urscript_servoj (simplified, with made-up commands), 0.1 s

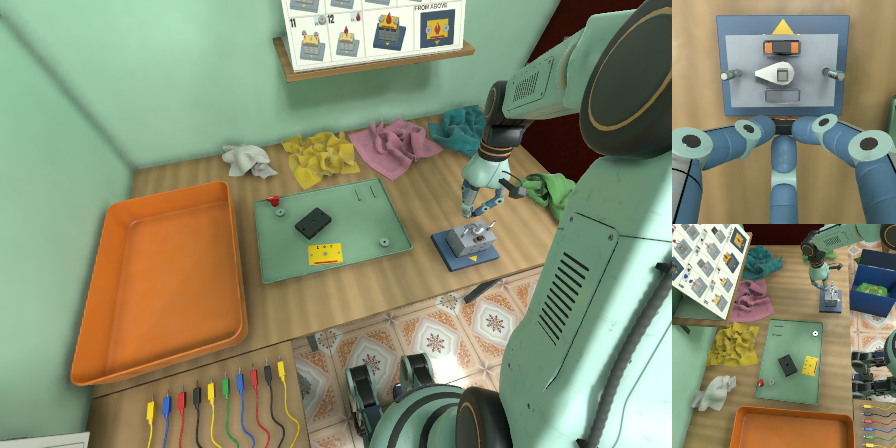R joints 24 19 100 -2 61 -88, 377 -199 114, -21 -2 -98, 41 91 -11, 7, tips 0 -16 146, 12 8 147, -4 2 145. Torso joints 196. Base. Camera 47 197 633, 55 -10 -83, -18 -98 0
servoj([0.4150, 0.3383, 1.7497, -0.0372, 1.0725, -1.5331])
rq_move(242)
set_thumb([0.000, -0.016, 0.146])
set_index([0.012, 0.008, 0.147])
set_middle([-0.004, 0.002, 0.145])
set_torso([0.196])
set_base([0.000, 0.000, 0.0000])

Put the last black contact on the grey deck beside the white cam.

servoj([0.4184, 0.3282, 1.7811, -0.0413, 1.0491, -1.5508])
rq_move(255)
set_thumb([0.000, -0.013, 0.145])
set_index([0.010, 0.004, 0.145])
